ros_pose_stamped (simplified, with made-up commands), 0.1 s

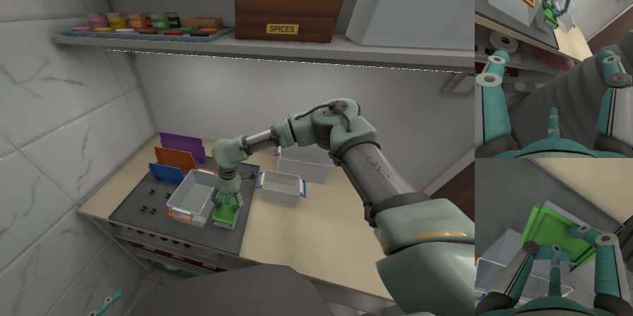R 488 -45 80, 0 0 -100, -91 42 0, 42, tips 0 21 119, 27 19 145, -27 19 145. L 182 219 112, 52 -79 -32, -9 -43 90, 142, tips 0 82 147, 71 -41 147, -71 -41 147. Base. Camera 106 -12 639, 73 -12 -67, -17 -99 0
right_pose: {position: {x: 0.4878, y: -0.0450, z: 0.0798}, orientation: {x: -0.540, y: 0.842, z: -0.001, w: 0.001}}
right_gripper: {position: 0.0419}
right_thumb: {thumb_x: 0.0000, thumb_y: 0.0214, thumb_z: 0.1194}
right_index: {index_x: 0.0270, index_y: 0.0185, index_z: 0.1447}
right_middle: {middle_x: -0.0266, middle_y: 0.0190, middle_z: 0.1449}
left_pose: {position: {x: 0.1818, y: 0.2190, z: 0.1120}, orientation: {x: 0.806, y: 0.107, z: 0.253, w: 0.524}}
left_gripper: {position: 0.1421}
left_thumb: {thumb_x: 0.0000, thumb_y: 0.0820, thumb_z: 0.1466}
left_index: {index_x: 0.0711, index_y: -0.0411, index_z: 0.1465}
left_middle: {middle_x: -0.0711, middle_y: -0.0411, middle_z: 0.1465}
base: {forward: 0.0000, left: 0.0000, turn_left: 0.000}

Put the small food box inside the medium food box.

right_pose: {position: {x: 0.4880, y: -0.0448, z: 0.0822}, orientation: {x: -0.541, y: 0.841, z: -0.001, w: 0.002}}
right_gripper: {position: 0.0731}
right_thumb: {thumb_x: 0.0000, thumb_y: 0.0213, thumb_z: 0.1194}
right_index: {index_x: 0.0519, index_y: 0.0209, index_z: 0.1467}
right_middle: {middle_x: -0.0516, middle_y: 0.0223, middle_z: 0.1469}
left_pose: {position: {x: 0.1817, y: 0.2190, z: 0.1120}, orientation: {x: 0.806, y: 0.107, z: 0.253, w: 0.524}}
base: {forward: 0.0000, left: -0.0002, turn_left: 0.000}
